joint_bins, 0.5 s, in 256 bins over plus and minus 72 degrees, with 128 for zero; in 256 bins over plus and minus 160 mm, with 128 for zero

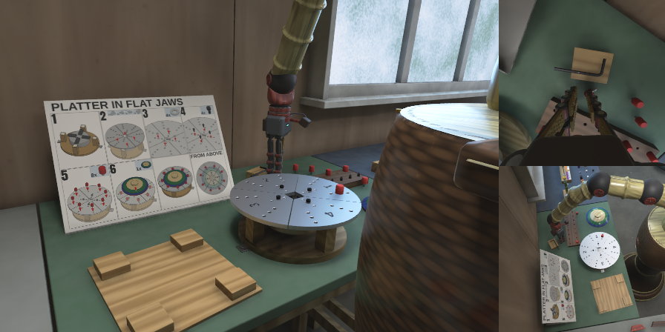R joints 9 71 -1 74 -1 36 -46, 739 -107 858, 0 -1 -100, 61 -79 0, 20. Torso joints 412. Camera -98 412 1202, 85 -43 -32, -44 -90 3

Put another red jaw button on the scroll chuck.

130 127 128 129 128 128 126 39 128
